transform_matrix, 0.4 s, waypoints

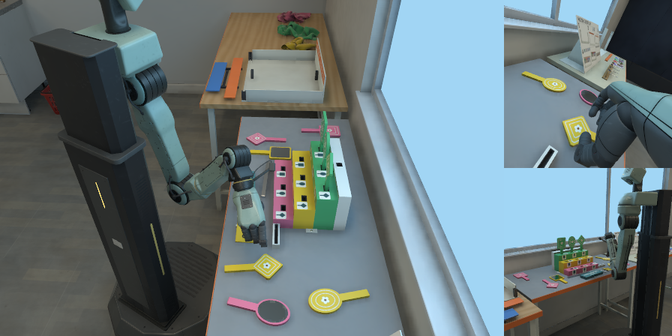R 5 -486 99, 8 -24 -97, -83 -56 7, 20, tips 22 29 129, 23 84 131, 8 52 89, -13 48 79. Base. Camera -670 -868 994, 66 41 -63, 52 -85 -1
matrix: 0.554 -0.829 0.080 0.005 -0.796 -0.556 -0.239 -0.486 0.242 0.069 -0.968 0.099; gripper: 0.020; thumb: 0.022 0.029 0.129; index: 0.023 0.084 0.131; middle: 0.008 0.052 0.089; ring: -0.013 0.048 0.079
base: 0.000 0.000 0.000

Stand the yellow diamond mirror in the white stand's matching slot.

matrix: 0.578 -0.816 -0.024 -0.055 -0.816 -0.577 -0.046 -0.472 0.023 0.046 -0.999 0.049; index: 0.023 0.084 0.130; middle: 0.008 0.053 0.089; ring: -0.013 0.048 0.080
